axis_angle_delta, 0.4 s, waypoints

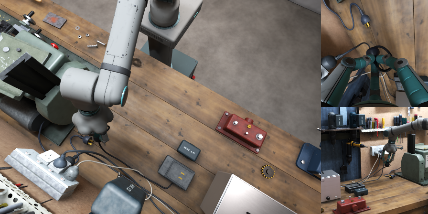R 154 -692 190, 4 -32 -95, 76 63 -18, 6, tips 0 -9 179, 8 10 180, -13 9 181. Camera 394 -645 867, -14 23 -96, 85 53 0

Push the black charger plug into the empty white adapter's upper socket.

position: -2.3 -0.4 4.2; rotation: -0.57 -0.70 -0.44 15.1; gripper: 0.0; thumb: 0.0 2.3 -1.6; index: -1.4 -1.4 -1.1; middle: 1.3 -1.6 -1.0
